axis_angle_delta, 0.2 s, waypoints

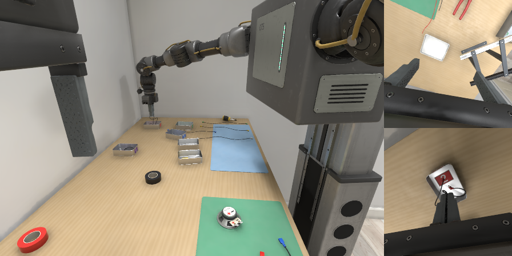R 567 -614 84, 0 0 -100, -36 -93 0, 2. L 448 426 354, 0 0 -100, 0 100 0, 110. Base. Camera 346 537 433, -2 -93 -36, -100 3 -3

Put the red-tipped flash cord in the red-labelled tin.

right position: 0.1 0.0 -1.4; rotation: 0.00 0.01 -1.00 52.2; gripper: 0.3
left position: 0.1 0.1 0.0
base: 0.0 0.0 0.0
